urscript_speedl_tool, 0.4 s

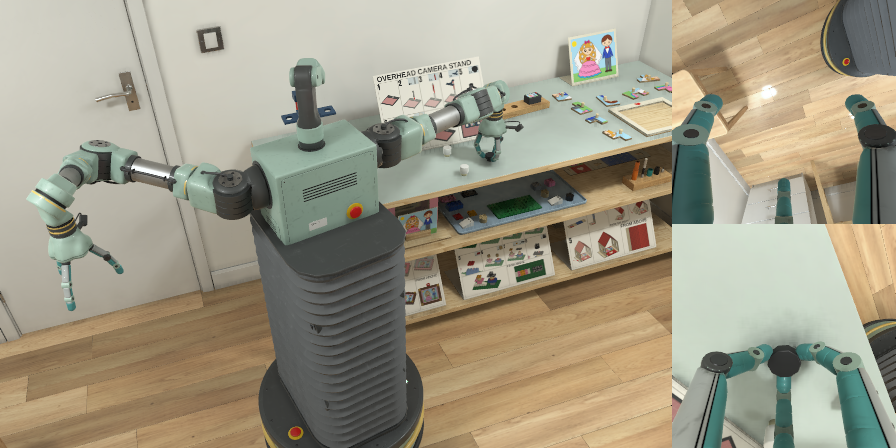R 467 1189 1978, 0 100 0, -71 0 -70, 30, tips 0 -23 146, 21 12 146, -20 11 146. L -669 963 1139, 0 100 0, 89 0 46, 142, tips 0 82 147, 71 -41 147, -71 -41 147. Base. Camera 1216, -4 59 80, 100 7 0

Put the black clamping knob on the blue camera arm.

speedl(in_tool([-0.078, 0.082, -0.143, -0.02, 0.02, -0.91]), a=5) # right
rq_move(227) # right
set_thumb([0.000, 0.000, 0.000]) # right
set_index([0.000, 0.000, 0.000]) # right
set_middle([0.000, 0.000, 0.000]) # right
speedl(in_tool([0.000, 0.000, 0.000, 0.00, 0.00, 0.00]), a=5) # left
rq_move(0) # left
set_thumb([0.000, 0.000, 0.000]) # left
set_index([0.000, 0.000, 0.000]) # left
set_middle([0.000, 0.000, 0.000]) # left
set_base([0.000, 0.000, 0.000])
